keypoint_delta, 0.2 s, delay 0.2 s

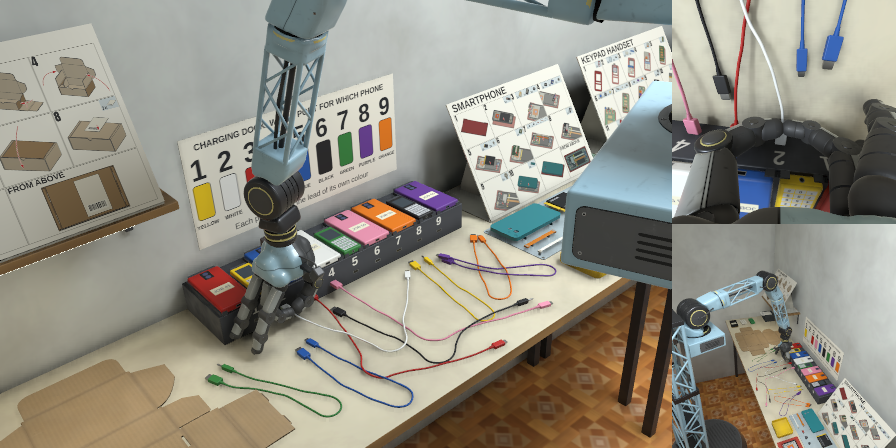R -149 795 1092, 0 100 5, -75 4 -66, 0, tips 0 -12 159, 30 108 169, 0 7 162, -30 114 166. Base. Camera 822, -4 48 88, 100 8 0

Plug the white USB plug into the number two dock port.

R495499504499500502499500502t500511493i500498501m500485489r500501499 B500500500
